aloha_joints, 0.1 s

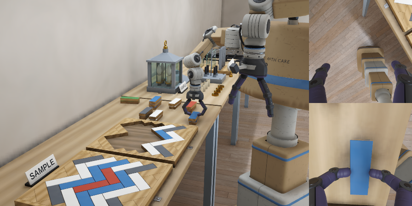R joints 92 119 -131 126 -57 -23 -36, 70 -501 30, 0 0 -100, -60 80 0, 33, tips 0 -26 130, 0 24 131. L joints 130 7 -125 77 -72 45 -115, 441 167 330, 0 0 -100, 0 -100 0, 126, tips 0 75 146, 0 -74 147. Torso joints 571. Base. Camera 1218 794 638, -54 -79 -30, -82 57 -1
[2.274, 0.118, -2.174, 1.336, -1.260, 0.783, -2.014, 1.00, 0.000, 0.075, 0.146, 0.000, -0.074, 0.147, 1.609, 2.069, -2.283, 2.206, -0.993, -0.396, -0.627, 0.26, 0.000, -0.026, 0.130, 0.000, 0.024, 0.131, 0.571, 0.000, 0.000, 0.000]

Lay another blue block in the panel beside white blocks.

[2.274, 0.117, -2.174, 1.336, -1.260, 0.783, -2.014, 1.00, 0.000, 0.075, 0.146, 0.000, -0.074, 0.147, 1.604, 2.069, -2.268, 2.214, -1.004, -0.394, -0.616, 0.14, 0.000, -0.022, 0.129, 0.000, 0.017, 0.129, 0.571, 0.000, 0.000, 0.000]
